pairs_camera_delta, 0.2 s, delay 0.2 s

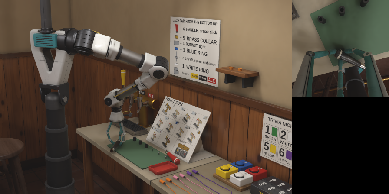R -165 272 2342, 2 95 31, -29 30 -91, 32, tips 0 -23 199, 19 11 199, -20 11 199. Base. Camera 882, 0 -97 -25

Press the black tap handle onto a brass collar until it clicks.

position x=+5 y=-68 z=+39 rotation rx=+8.9 ry=-1.4 rz=-5.8 grip=-17 thumb thumb_x=+0 thumb_y=+23 thumb_z=-8 index index_x=-31 index_y=-17 index_z=-14 middle middle_x=+31 middle_y=-17 middle_z=-14
